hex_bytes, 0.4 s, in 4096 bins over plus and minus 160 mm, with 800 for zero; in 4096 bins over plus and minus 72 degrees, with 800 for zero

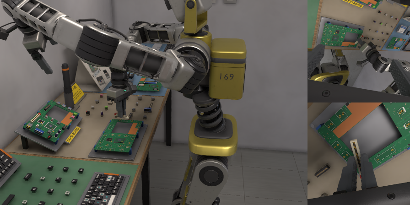R -141 646 1328, 0 100 0, -57 1 -82, 9. L -324 326 1091, 19 83 52, -2 -52 85, 110. Base. Camera 1569, -1 41 91, 100 2 0

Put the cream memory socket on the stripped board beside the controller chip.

8CDBDF802800803C07FEF800800800800800800000800800800
